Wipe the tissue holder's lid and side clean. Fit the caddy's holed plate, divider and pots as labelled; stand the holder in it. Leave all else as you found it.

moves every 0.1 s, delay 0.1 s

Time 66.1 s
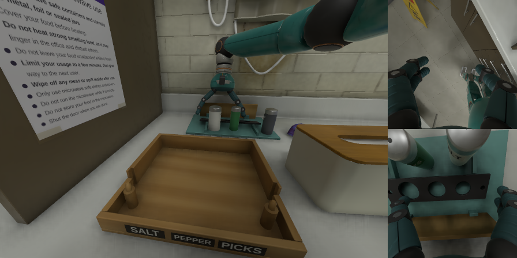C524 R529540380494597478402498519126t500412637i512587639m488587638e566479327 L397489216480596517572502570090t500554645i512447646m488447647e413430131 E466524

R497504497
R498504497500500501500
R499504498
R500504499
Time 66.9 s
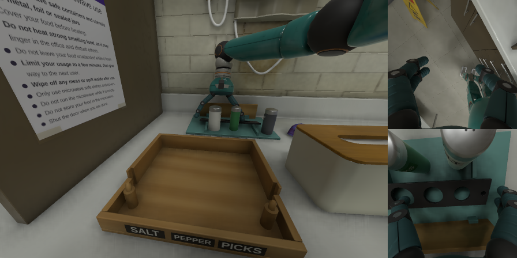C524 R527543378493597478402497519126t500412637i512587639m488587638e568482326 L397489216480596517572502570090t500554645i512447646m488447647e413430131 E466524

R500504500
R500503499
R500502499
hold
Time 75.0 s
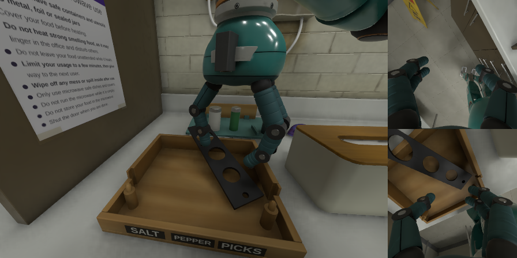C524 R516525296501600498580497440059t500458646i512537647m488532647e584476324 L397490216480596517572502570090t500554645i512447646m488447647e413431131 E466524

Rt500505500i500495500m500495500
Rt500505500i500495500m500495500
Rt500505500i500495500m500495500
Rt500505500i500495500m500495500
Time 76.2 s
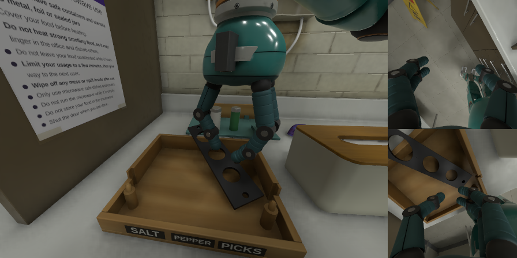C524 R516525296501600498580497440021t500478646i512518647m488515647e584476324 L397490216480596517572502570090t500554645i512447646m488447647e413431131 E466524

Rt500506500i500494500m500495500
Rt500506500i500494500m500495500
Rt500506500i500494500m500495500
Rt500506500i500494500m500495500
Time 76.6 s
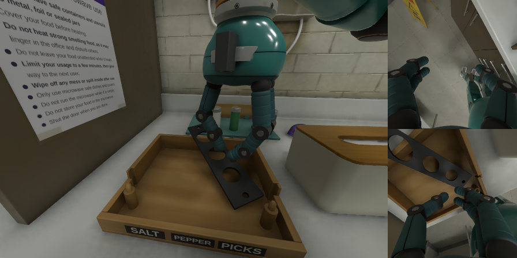C524 R516525296501600498580497440008t500485646i512511647m488509647e584476324 L397490216480596517572502570090t500554645i512447646m488447647e413431131 E466524

Rt500501500i500500499m500502500
R500500501500503500500t500491500i500512500m500514500
R500500502500507500500t500481500i500521500m500522500
R499500503499514500500t500475500i500527500m500527500
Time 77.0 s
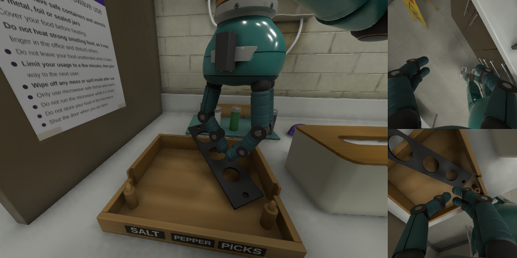C524 R516525296501600498579497438005t500487646i512510647m488510647e584476324 L397490216480596517572502570090t500554645i512447646m488447647e413431131 E466524

R499500504498521500500t500473500i500528500m500528500
R499500505498526500500t500473499i500528499m500528499
R499500506498528500500t500473499i500528499m500528499
R499499506499529500500t500472499i500528499m500525499
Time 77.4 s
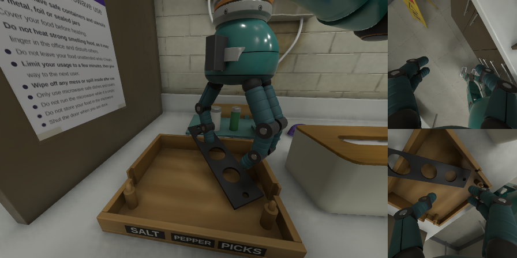C524 R516525298501600495558496419069t500456646i512542647m488542647e585476324 L397490216480596517572502570090t500554645i512447646m488447647e413431131 E466524

R499499506499529501500t500475498i500524498m500528497
R499499506498528501500t500474492i500527492m500528492
R499500506498528501500t500479490i500522490m500523490
R499500506498529501500
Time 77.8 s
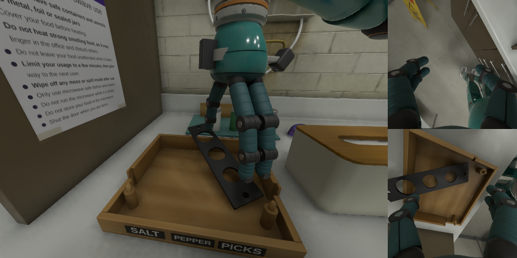C524 R515524301498600493519494402126t500422643i512575645m488577644e588475323 L397490216480596517572502570090t500554645i512447646m488447647e413431131 E466524

R499500506499529501500t500492495
R500500506499528502500
R499500506499528502500t500500499
R499499506499529502500
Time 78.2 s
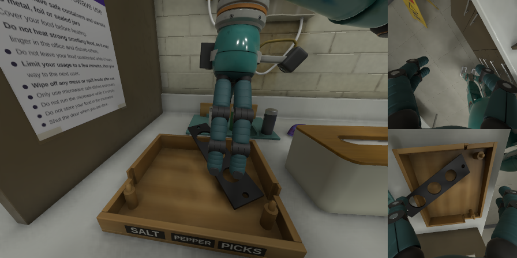C524 R515524303493600493477492403126t500408635i512589637m488590637e591474322 L397490216480596517572502570090t500554645i512447646m488447647e413431131 E466524

R499499506499529502500
R499500505499528502500
R499500505499528502500e505495498
R499499505500529502500
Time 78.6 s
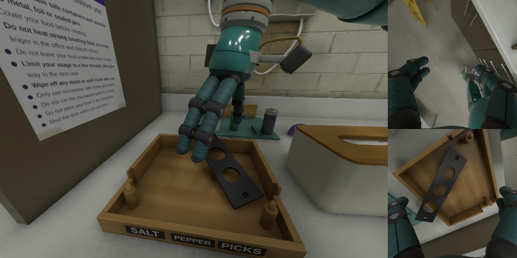C524 R514524306488599496439489422126t500409635i512590637m488590637e594474321 L397490216480596517572502570090t500554645i512447646m488447647e413431131 E466524

R499499505500529502500
R499500505500528502500
R499500506500529502500
R499499506500529502500
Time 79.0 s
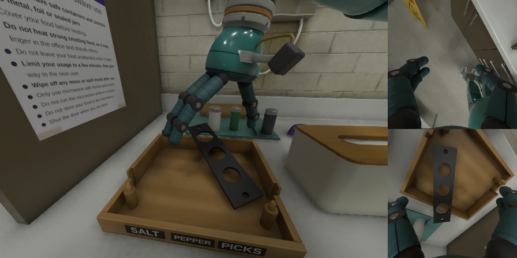C524 R514524308485599501412487454126t500409635i512590637m488590637e595472321 L397490216480596517572502570090t500554645i512447646m488447647e413431131 E466524

R499499505501529502500
R498500505501528502500
R498500505501528502500
R498499506501529502500
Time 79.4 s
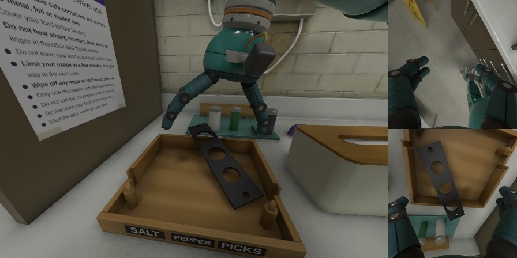C524 R513524311485598509401485495126t500409635i512590637m488590637e595473321 L397490216480596517572502570090t500554645i512447646m488447647e413431131 E466524

R498499506501529502500
R499500506501529501500
R499500505501529501500
R498499505502528501500
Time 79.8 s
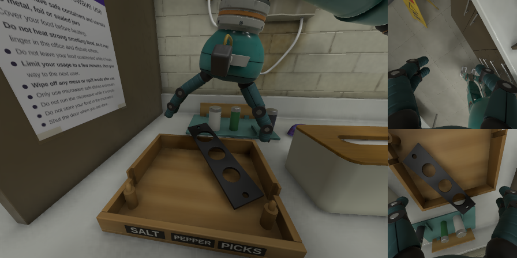C524 R513524314488598516408483537126t500409635i512590637m488590637e591474322 L397490216480596517572502570090t500554645i512447646m488447647e413431131 E466524

R498499505502528501500
R498500506502529501500e486501504
R498500506502529501500e485500504
R498501506502527501500e486495504
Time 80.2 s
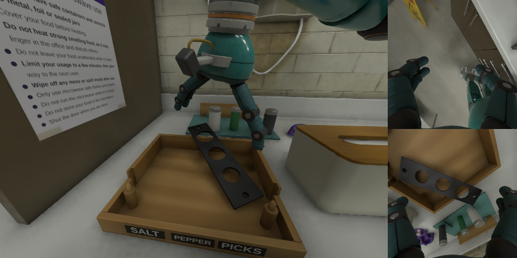C524 R512524316495597522432481571126t500409635i512590637m488590637e585475324 L397490216480596517572502570090t500554645i512447646m488447647e413431131 E466524

R498503505501525500500e487493504
R499508506501519500500e491498502
R500514505501511500500
R501517504500505500500
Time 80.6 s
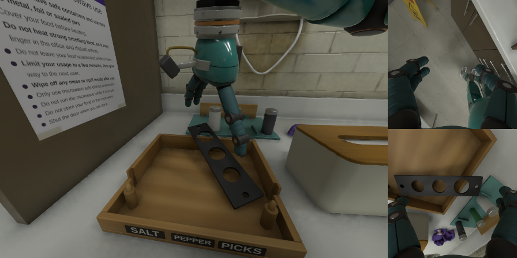C524 R512525319504597525461479590126t500409635i512590637m488590637e580474325 L397490216480596517572502570090t500554645i512447646m488447647e413431131 E466524

R501515503
R501510502
R500506501
hold
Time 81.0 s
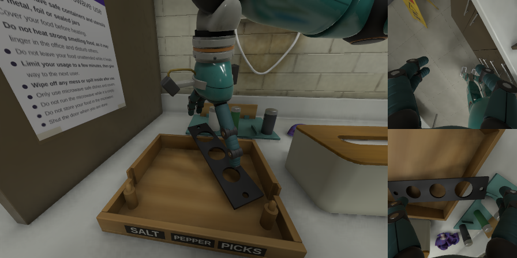C524 R512531320505597524465479591126t500409635i512590637m488590637e580477325 L397490216480596517572502570090t500554645i512447646m488447647e413431131 E466524

hold
hold
R500500500
R500502501
R501503502500500501500
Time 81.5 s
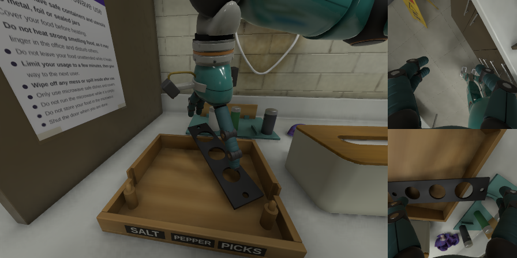C524 R512532320505597524465479591126t500409635i512590637m488590637e581477325 L397490216480596517572502570090t500554645i512447646m488447647e413431131 E466524

R501504502
R500504502500500501500
R500505503500500501500
R500505503500500501500
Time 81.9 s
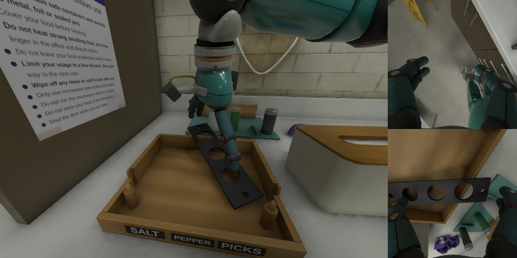C524 R512534321504597524466478591126t500409635i512590637m488590637e582478325 L397490216480596517572502570090t500554645i512447646m488447647e413431131 E466524

R500505502500500501500
R500505502
R500505502
R500505501
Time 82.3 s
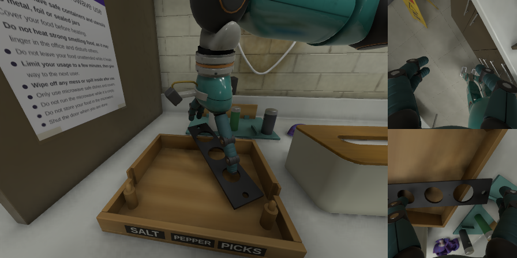C524 R512536322503597524466478591126t500409635i512590637m488590637e583479324 L397490216480596517572502570090t500554645i512447646m488447647e413431131 E466524

R500505500
R500505501
R500505501
R500505501
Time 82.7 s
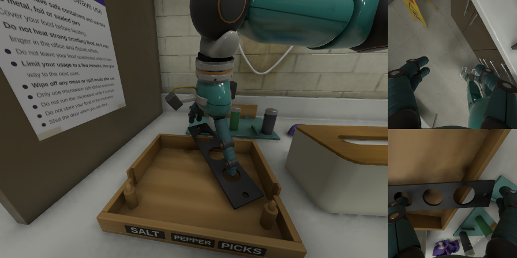C524 R512538323503597525466478591126t500409635i512590637m488590637e583480324 L397490216480596517572502570090t500554645i512447646m488447647e413431131 E466524

R500505501
R500504501
hold
hold
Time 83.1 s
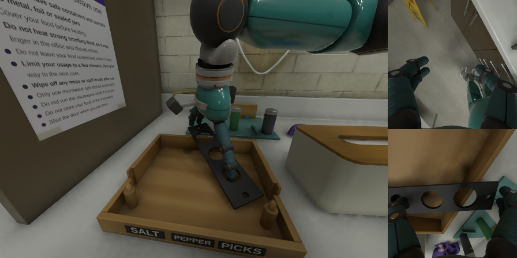C524 R512540323503597524466478591126t500409635i512590637m488590637e583481324 L397490216480596517572502570090t500554645i512447646m488447647e413431131 E466524

Rt500500501i500497502m500496502
Rt500504503i500494504m500493504
Rt500505504m500494504
Rt500507504i500495503m500496503
Rt500505504i500495503m500497503
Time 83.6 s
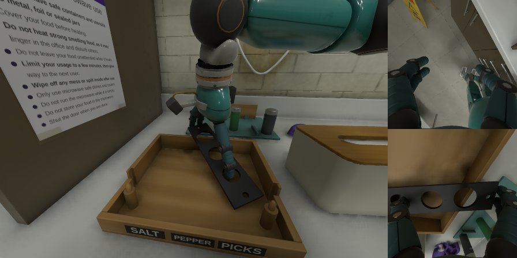C524 R512540323503597524466478591126t500413638i512585640m488584640e583481324 L397490216480596517572502570090t500554645i512447646m488447647e413431131 E466524

Rt500501500i500496503m500496503
Rt500501501i500499501m500498501
Rt500505502i500497501m500496501
Rt500507504
Rt500509504i500495502m500495502
Ri500495503
Rt500507504i500494503m500494503
hold
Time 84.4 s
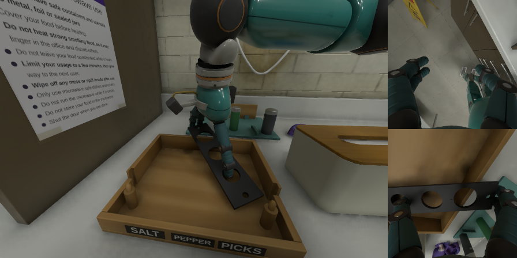C524 R512540323503597524466478591126t500415640i512583641m488583641e583481324 L397490216480596517572502570090t500554645i512447646m488447647e413431131 E466524

hold
R500499500
R500498500
R500494501499500501500
R499490500498500501500
R498488501495499500500
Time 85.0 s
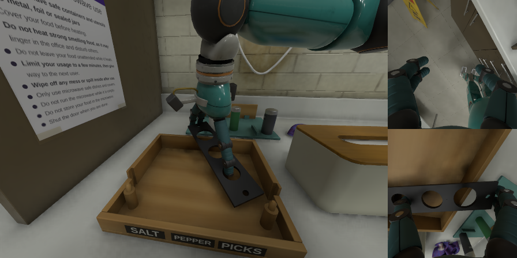C524 R512538323502597523466479592126t500415640i512583641m488583641e583481324 L397490216480596517572502570090t500554645i512447646m488447647e413431131 E466524

R497487502490499500500
R496487500487498501500
R494489498487496501500
R493493493491491501500
